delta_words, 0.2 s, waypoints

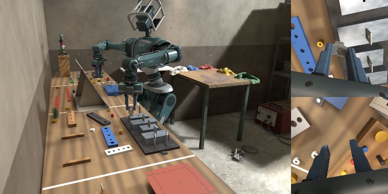R -384 373 1799, 1 100 0, -39 0 -92, 36. L -67 371 1009, 0 100 0, 100 0 -6, 25. Base. Camera 1344, 0 30 95, 100 -1 0

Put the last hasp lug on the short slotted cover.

R left 60 up 10 away 10 tipnear 1 cw 6 tipright 4 L right 6 up 4 away 14 ccw 18 close 25
